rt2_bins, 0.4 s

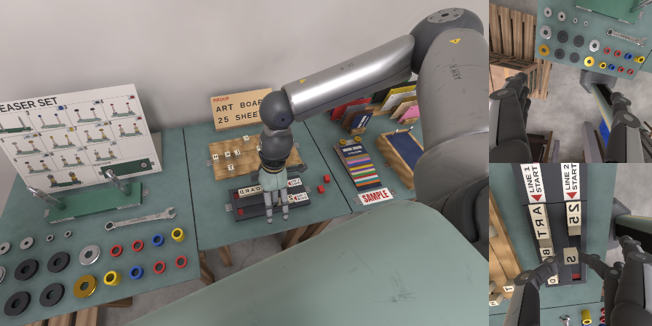R 366 -214 890, -7 1 -100, -99 16 7, 17, tips 0 -17 144, 23 81 144, 0 17 146, -23 79 145. L 347 444 1177, 0 0 -100, 0 -100 0, 126, tips 0 76 145, 23 -74 147, 0 -74 147, -23 -74 147. Base. Head -23 56. Camera 119 -27 1509, 51 -22 -83, -39 -92 0

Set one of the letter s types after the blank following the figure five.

0 117 120 127 128 130 127 251 128 128 128 128 126 129 128 128 128 128 127 128 128 128 128 128 128 128 0 128 128 128 128 128 128 128 128 128 128 128 128 128 128 128 128 128
